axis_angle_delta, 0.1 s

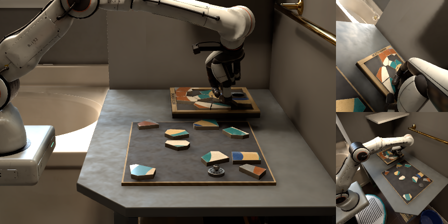R 711 116 60, 13 3 -99, -20 98 1, 15, tips 24 41 154, 25 92 156, 9 61 105, -14 57 93, -30 55 84. Base. Camera 520 -1418 535, 2 95 -32, 100 -2 0

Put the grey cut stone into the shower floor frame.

position: 0.4 -6.2 0.0; rotation: -0.09 0.17 -0.98 8.3; gripper: 1.5; thumb: 0.0 -0.1 0.0; index: 0.0 0.0 0.0; middle: 0.0 0.0 0.1; ring: 0.0 0.0 0.0; little: 0.0 0.0 0.0
base: 0.0 0.0 0.0
